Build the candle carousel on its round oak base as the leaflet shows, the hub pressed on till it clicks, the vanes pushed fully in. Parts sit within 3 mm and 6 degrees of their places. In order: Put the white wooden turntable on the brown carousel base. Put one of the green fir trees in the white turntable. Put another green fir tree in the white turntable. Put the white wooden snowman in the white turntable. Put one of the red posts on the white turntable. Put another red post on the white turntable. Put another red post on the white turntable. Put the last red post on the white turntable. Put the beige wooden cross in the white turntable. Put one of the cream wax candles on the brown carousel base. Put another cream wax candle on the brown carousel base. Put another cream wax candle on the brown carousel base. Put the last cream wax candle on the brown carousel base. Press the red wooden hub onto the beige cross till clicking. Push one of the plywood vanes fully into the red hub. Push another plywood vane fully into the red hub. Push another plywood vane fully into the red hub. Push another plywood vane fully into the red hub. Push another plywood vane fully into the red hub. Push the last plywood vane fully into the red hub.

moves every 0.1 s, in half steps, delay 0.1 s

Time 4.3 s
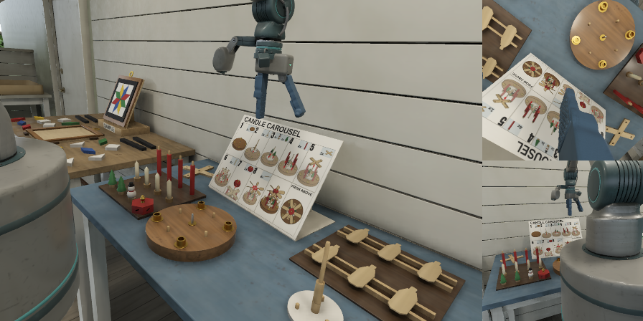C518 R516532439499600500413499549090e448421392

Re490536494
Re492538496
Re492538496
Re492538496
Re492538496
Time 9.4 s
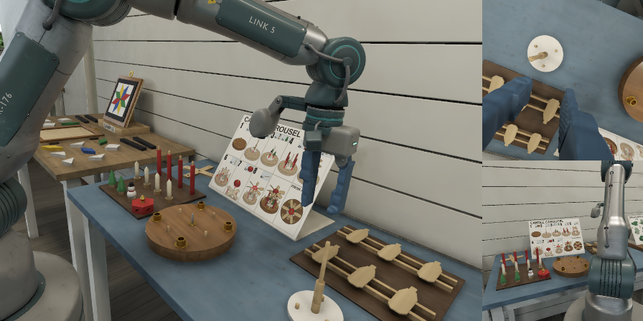C518 R538562373499600501426499567041e447477362

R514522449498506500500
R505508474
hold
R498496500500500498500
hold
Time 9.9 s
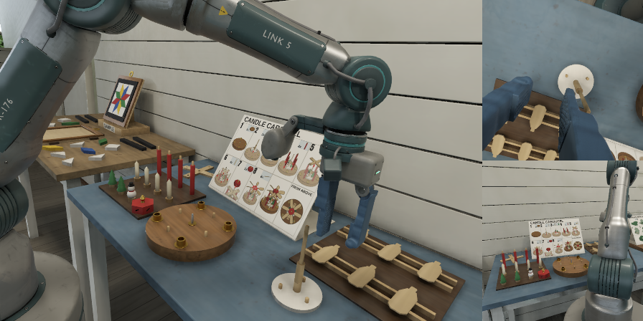C518 R542568362499600500429499570041e451479358

R498498498
R494490504
R487476516
R479474535
R468494555
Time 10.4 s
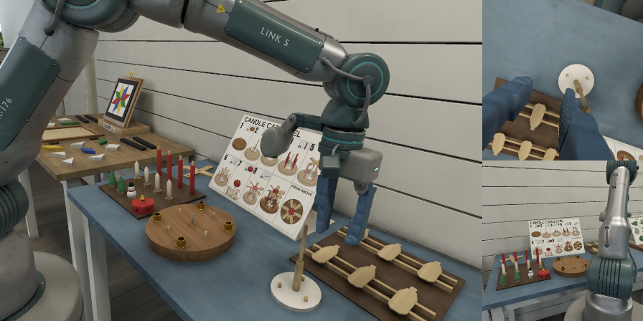C518 R541566363500600501429499570041e449478359

R464512559
R468516549
R481508529
hold
hold
